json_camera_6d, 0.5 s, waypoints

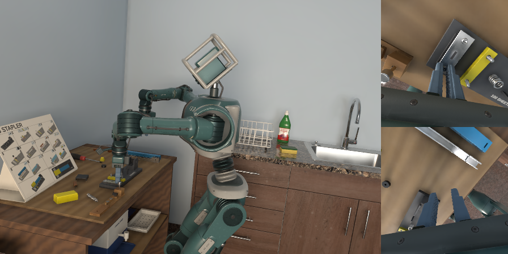R -254 36 1786, -9 98 19, 84 -3 53, 25. L -320 233 1457, -9 98 19, -11 -20 97, 8. Base. Camera 577, 9 -98 -19
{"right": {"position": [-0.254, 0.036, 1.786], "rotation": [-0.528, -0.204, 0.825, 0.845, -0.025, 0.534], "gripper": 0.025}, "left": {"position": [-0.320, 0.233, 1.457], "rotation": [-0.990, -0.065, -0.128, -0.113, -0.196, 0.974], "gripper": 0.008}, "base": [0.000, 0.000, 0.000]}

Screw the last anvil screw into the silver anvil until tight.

{"right": {"position": [-0.254, 0.036, 1.786], "rotation": [-0.528, -0.204, 0.825, 0.845, -0.025, 0.534], "gripper": 0.025}, "left": {"position": [-0.320, 0.233, 1.456], "rotation": [-0.556, -0.207, 0.805, 0.827, -0.035, 0.562], "gripper": 0.000}, "base": [0.000, 0.000, 0.000]}
